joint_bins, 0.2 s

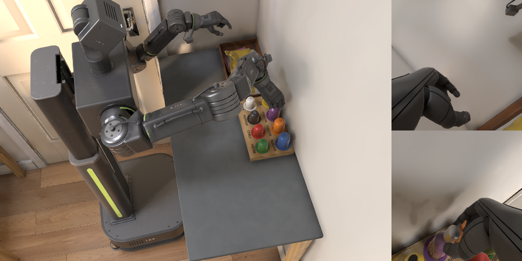R joints 106 4 -126 77 79 -79 140, 614 -59 116, 19 8 -98, 46 -89 1, 19, tips 12 18 105, 13 61 106, 5 37 62, -8 34 55, -18 33 50. L joints 5 23 8 138 19 -67 11, 507 268 196, 62 -2 -79, -79 3 -62, 17, tips 12 -19 105, 13 -61 106, 5 -36 62, -8 -34 55, -18 -33 50. Torso joints 685. Base. Camera 216 -834 1311, 6 52 -85, 97 -22 -6

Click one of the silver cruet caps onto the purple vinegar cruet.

128 128 128 128 128 128 128 38 128 132 128 127 123 128 128 128 128 128 128 128 128 128 128 128 128 128 128 128 128 128 55 128 128 128 128 128 128 128 128 128 128 128 128 128 128 128 128 128 128 128
